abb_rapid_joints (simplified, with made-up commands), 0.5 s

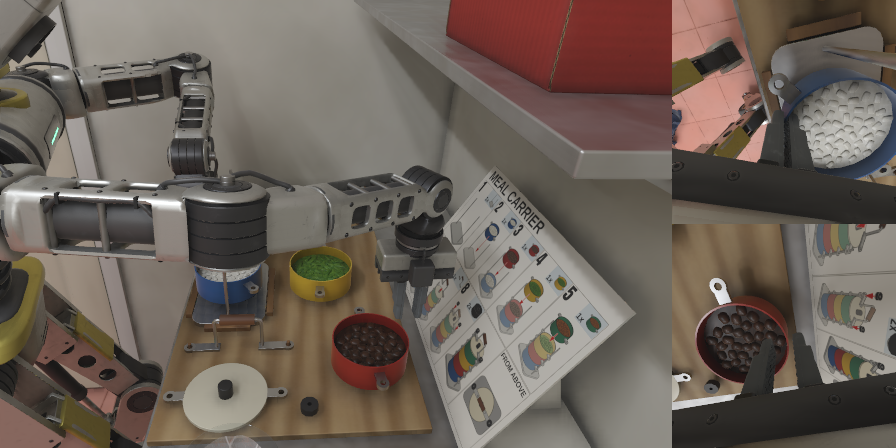R joints 93 30 -102 49 -81 83 -59, 595 -286 109, 0 -1 -100, 98 -22 0, 20. L joints 94 15 -105 117 88 -76 -29, 305 1 80, 0 0 -100, 76 -65 0, 3. Torso joints 388. Base. Camera 262 -791 599, 32 81 -50, 94 -35 4
T_ROB_R: MoveAbsJ [92.5,30.3,-102.4,49.3,-81.4,83.0,-59.1], v10, fine, tool0;
T_ROB_R: g_MoveTo 20.2;
T_ROB_L: MoveAbsJ [94.1,14.6,-104.5,116.6,87.5,-76.1,-29.1], v10, fine, tool0;
T_ROB_L: g_MoveTo 3.3;
Set_torso [388.4];
Set_base [0.0,0.0,0.0];

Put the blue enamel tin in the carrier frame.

T_ROB_R: MoveAbsJ [92.9,30.5,-102.3,49.7,-81.4,83.4,-58.9], v10, fine, tool0;
T_ROB_L: MoveAbsJ [95.4,15.8,-104.6,117.5,88.0,-75.7,-34.3], v20, fine, tool0;
T_ROB_L: g_MoveTo 0.2;
Set_torso [383.8];
